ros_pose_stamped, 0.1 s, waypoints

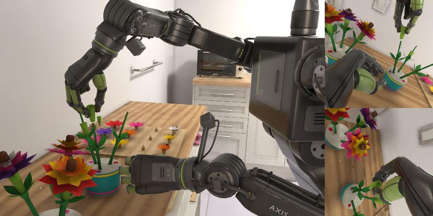R 555 95 251, -4 -38 -92, 90 39 -20, 9, tips 15 32 125, 24 57 125, 7 56 126, -10 42 59, -21 41 53. L 448 143 130, 30 -87 -40, -95 -25 -16, 11, tips 15 -34 124, 21 -60 125, 4 -60 125, -12 -60 122, -28 -62 109. Base. Camera 442 786 419, -7 -97 -23, -100 7 1
right_pose: {position: {x: 0.5555, y: 0.0954, z: 0.2509}, orientation: {x: 0.524, y: 0.829, z: -0.177, w: 0.086}}
right_gripper: {position: 0.0090}
right_thumb: {thumb_x: 0.0149, thumb_y: 0.0322, thumb_z: 0.1247}
right_index: {index_x: 0.0237, index_y: 0.0567, index_z: 0.1254}
right_middle: {middle_x: 0.0067, middle_y: 0.0557, middle_z: 0.1256}
right_ring: {ring_x: -0.0096, ring_y: 0.0418, ring_z: 0.0585}
right_little: {little_x: -0.0211, little_y: 0.0408, little_z: 0.0529}
left_pose: {position: {x: 0.4480, y: 0.1426, z: 0.1298}, orientation: {x: 0.634, y: -0.545, z: 0.474, w: 0.278}}
left_gripper: {position: 0.0111}
left_thumb: {thumb_x: 0.0147, thumb_y: -0.0336, thumb_z: 0.1243}
left_index: {index_x: 0.0210, index_y: -0.0595, index_z: 0.1254}
left_middle: {middle_x: 0.0041, middle_y: -0.0598, middle_z: 0.1249}
left_ring: {ring_x: -0.0125, ring_y: -0.0601, ring_z: 0.1218}
left_little: {little_x: -0.0278, little_y: -0.0621, little_z: 0.1093}
base: {forward: 0.0000, left: 0.0000, turn_left: 0.000}

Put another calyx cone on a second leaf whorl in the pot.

right_pose: {position: {x: 0.5561, y: 0.0923, z: 0.2467}, orientation: {x: 0.523, y: 0.829, z: -0.177, w: 0.087}}
right_gripper: {position: 0.0000}
right_thumb: {thumb_x: 0.0159, thumb_y: 0.0397, thumb_z: 0.1227}
right_index: {index_x: 0.0227, index_y: 0.0525, index_z: 0.1235}
right_middle: {middle_x: 0.0064, middle_y: 0.0517, middle_z: 0.1237}
right_ring: {ring_x: -0.0097, ring_y: 0.0423, ring_z: 0.0579}
right_little: {little_x: -0.0208, little_y: 0.0409, little_z: 0.0530}
left_pose: {position: {x: 0.4480, y: 0.1422, z: 0.1298}, orientation: {x: 0.634, y: -0.545, z: 0.473, w: 0.278}}
left_gripper: {position: 0.0109}
left_thumb: {thumb_x: 0.0147, thumb_y: -0.0337, thumb_z: 0.1243}
left_index: {index_x: 0.0210, index_y: -0.0585, index_z: 0.1249}
left_middle: {middle_x: 0.0041, middle_y: -0.0599, middle_z: 0.1249}
base: {forward: 0.0001, left: 0.0004, turn_left: 0.001}
